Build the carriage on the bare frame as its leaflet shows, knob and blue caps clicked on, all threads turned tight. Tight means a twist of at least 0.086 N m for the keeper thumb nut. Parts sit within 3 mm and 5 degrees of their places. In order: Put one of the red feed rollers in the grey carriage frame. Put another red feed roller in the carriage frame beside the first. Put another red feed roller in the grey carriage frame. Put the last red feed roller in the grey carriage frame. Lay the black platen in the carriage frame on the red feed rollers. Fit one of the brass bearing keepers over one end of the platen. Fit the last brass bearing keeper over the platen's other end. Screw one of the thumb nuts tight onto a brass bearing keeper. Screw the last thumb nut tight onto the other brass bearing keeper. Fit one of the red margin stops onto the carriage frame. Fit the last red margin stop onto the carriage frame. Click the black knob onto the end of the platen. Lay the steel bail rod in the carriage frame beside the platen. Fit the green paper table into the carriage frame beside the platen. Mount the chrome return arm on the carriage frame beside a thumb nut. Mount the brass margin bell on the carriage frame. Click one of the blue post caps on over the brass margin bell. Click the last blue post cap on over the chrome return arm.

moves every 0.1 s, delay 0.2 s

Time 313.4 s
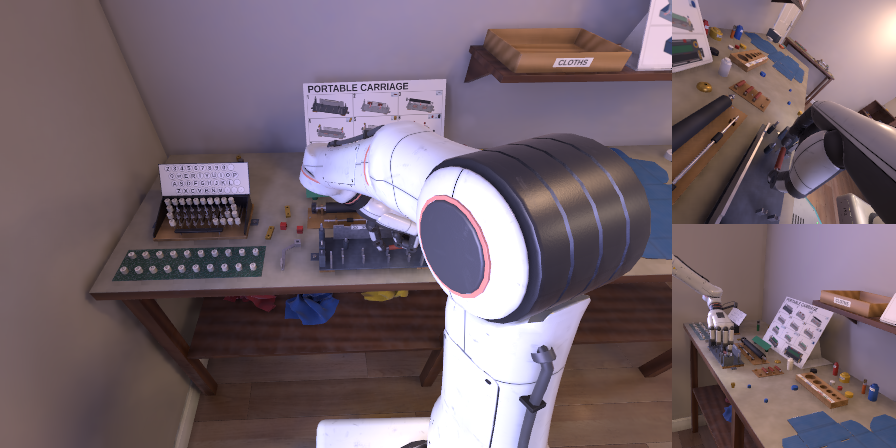C545 R538642378514599502599486504033t521529677i521605678m509562600r486558589l469557580e530534286

R501502499500500508500
R503502499499500510500
R503501499500500510500t500501500
R502500499500500506500
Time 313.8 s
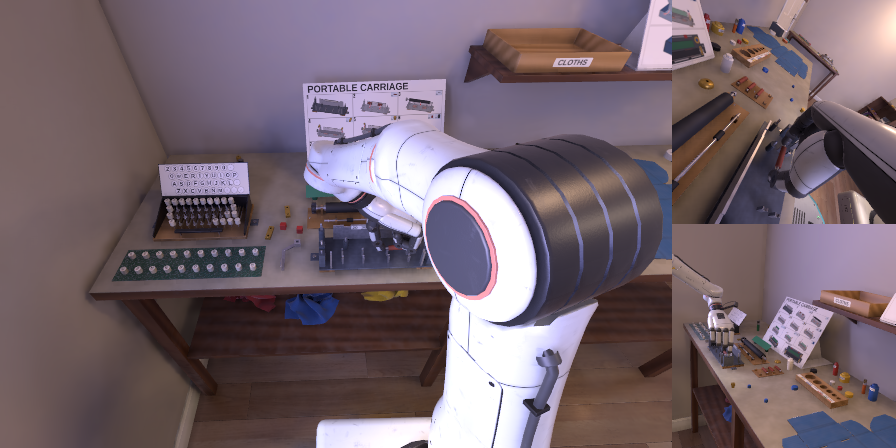C545 R537643378507600501600493504033t522531677i521607678m509562600r486558589l469557580e531534285

hold
hold
Ri500496500
Rt500501500i500499500
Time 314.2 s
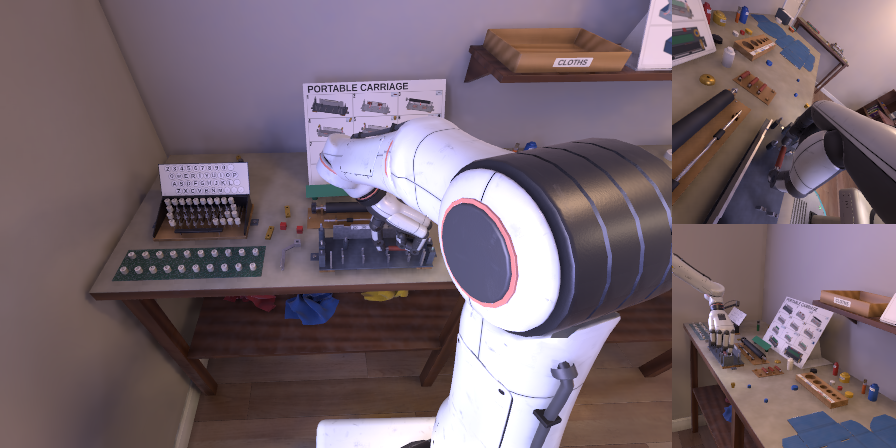C545 R538643378500600501600500504033t522530677i521606678m509562600r486558589l469557580e533533283

Rt500499500i500501500
Rt500498500i500501500
Rt500497500i500502500
Rt500497500i500502500
